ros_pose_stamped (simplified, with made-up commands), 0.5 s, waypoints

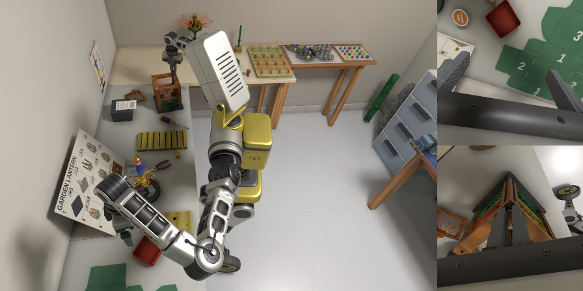R 376 -646 988, 0 0 -100, -99 16 0, 8. L 335 396 1140, 0 0 -100, -33 94 0, 110. Base. Camera 86 732 1925, -1 -65 -76, -100 -5 5
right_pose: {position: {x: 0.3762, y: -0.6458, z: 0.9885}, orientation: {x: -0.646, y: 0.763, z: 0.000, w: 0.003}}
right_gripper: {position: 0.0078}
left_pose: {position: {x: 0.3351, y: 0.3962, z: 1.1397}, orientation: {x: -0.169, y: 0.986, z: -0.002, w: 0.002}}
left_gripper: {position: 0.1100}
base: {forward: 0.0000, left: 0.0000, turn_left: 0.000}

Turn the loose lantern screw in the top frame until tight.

right_pose: {position: {x: 0.3761, y: -0.6459, z: 0.9885}, orientation: {x: -0.150, y: 0.989, z: 0.001, w: 0.002}}
right_gripper: {position: 0.0070}
left_pose: {position: {x: 0.3350, y: 0.3962, z: 1.1399}, orientation: {x: -0.169, y: 0.986, z: -0.002, w: 0.002}}
